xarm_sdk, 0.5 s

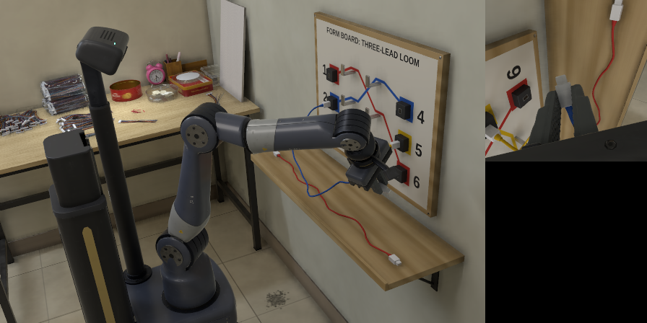R 489 -269 190, 48 24 -84, -79 -31 -54, 15. Base. Camera -173 -1193 844, 30 84 -45, 92 -38 -9
arm.set_servo_cartesian([488.7, -269.1, 190.2, -147.5, 2.0, -67.2])
arm.set_gripper_position(115)
base.move(0.0, 0.0, 0.0)

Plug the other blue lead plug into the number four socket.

arm.set_servo_cartesian([508.4, -240.9, 239.9, -130.1, 6.8, -54.1])
arm.set_gripper_position(0)
base.move(0.1, 0.0, 0.0)
